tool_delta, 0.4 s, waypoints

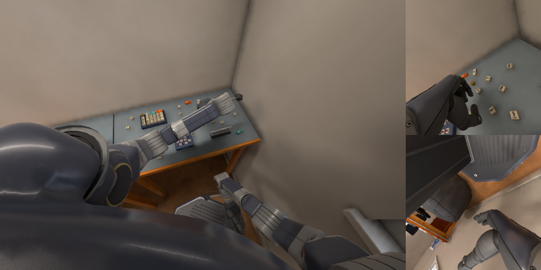R 166 782 -49, 34 -27 -90, 12 96 -24, 96, tips 15 -12 123, 21 106 124, 4 106 125, -13 107 122, -28 104 102. L 28 579 477, -3 100 5, 47 6 -88, 10, tips 17 -29 104, 18 -63 105, 6 -43 72, -10 -40 65, -21 -39 59. Base. Camera 1438, 0 86 52, 100 0 0

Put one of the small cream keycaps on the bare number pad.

R500500500 L516520540500499494511t500507502i498492503m500500501r500500501l500500501 B500500500
